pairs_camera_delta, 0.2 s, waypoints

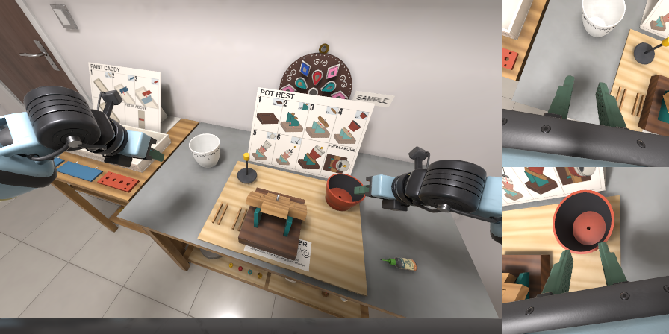R 323 71 520, -8 18 98, 98 19 4, 36. L -254 -29 478, 10 20 98, 98 14 -13, 31. Base. Head 0 47. Camera 1344, 0 -68 -73

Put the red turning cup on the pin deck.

R: position x=+39 y=+1 z=+16 rotation rx=+6.0 ry=-0.7 rz=-0.7 | L: position x=+0 y=+0 z=+0 rotation rx=+0.0 ry=-0.1 rz=+0.0 | base forward=+0 left=+0 turn_left=+0.0
